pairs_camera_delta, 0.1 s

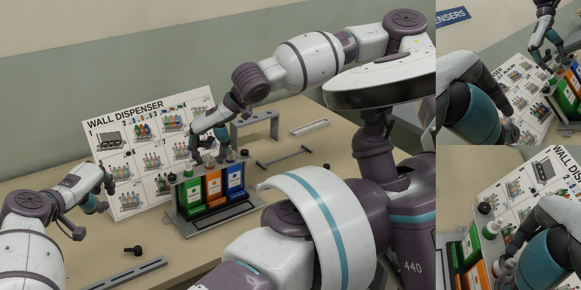R -24 35 1298, 4 85 53, -99 -5 15, 21, tips 21 29 153, 23 87 155, 9 54 93. L -259 122 1073, 20 40 89, -26 90 -35, 4, tips 21 -41 153, 24 -76 155, 8 -54 93. Base. Camera 1671, -2 -85 -52

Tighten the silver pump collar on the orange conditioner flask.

R: position x=-2 y=+0 z=+0 rotation rx=-1.3 ry=-14.3 rz=-8.3 grip=+1 thumb thumb_x=+0 thumb_y=+0 thumb_z=+0 index index_x=+0 index_y=+0 index_z=-1 middle middle_x=+0 middle_y=+0 middle_z=+0 | L: position x=+0 y=+0 z=+0 grip=+1 thumb thumb_x=+0 thumb_y=-1 thumb_z=+0 index index_x=+0 index_y=+0 index_z=+0 middle middle_x=+0 middle_y=+0 middle_z=+0 | base forward=+0 left=+0 turn_left=+0.0
